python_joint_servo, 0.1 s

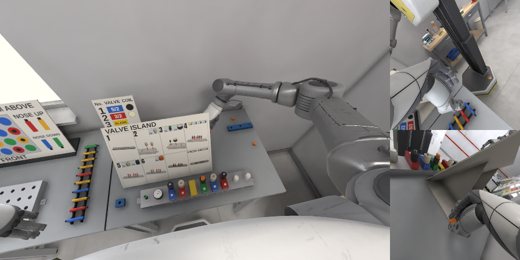R joints 57 44 -73 78 111 -65 -87, 597 -180 70, 1 0 -100, -48 88 -1, 9, tips 16 37 134, 26 61 135, 6 63 135, -11 44 64. L joints 58 111 -98 129 130 -52 -112, 256 465 201, 0 0 -100, 36 93 0, 45, tips 14 -20 134, 26 -81 136, 6 -81 135, -11 -44 71. Torso joints 914. Base. Head -11 54. Camera 127 -11 752, 57 -11 -81, -19 -98 0
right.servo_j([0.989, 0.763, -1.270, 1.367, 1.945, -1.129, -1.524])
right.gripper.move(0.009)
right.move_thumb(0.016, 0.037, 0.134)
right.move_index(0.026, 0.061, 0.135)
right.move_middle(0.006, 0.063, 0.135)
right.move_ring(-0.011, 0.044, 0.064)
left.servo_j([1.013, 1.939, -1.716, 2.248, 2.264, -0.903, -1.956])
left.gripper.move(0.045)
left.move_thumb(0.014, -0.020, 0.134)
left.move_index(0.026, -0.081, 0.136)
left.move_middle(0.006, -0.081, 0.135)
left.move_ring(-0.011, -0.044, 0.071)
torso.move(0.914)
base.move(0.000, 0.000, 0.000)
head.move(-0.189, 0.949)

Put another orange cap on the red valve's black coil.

right.servo_j([0.992, 0.827, -1.289, 1.381, 1.986, -1.282, -1.757])
right.gripper.move(0.000)
right.move_thumb(0.016, 0.050, 0.130)
right.move_index(0.024, 0.054, 0.132)
right.move_middle(0.006, 0.056, 0.133)
right.move_ring(-0.011, 0.044, 0.061)
left.servo_j([1.013, 1.938, -1.716, 2.247, 2.264, -0.902, -1.957])
left.move_thumb(0.013, -0.020, 0.134)
left.move_index(0.026, -0.082, 0.136)
left.move_middle(0.006, -0.082, 0.135)
head.move(-0.188, 0.948)
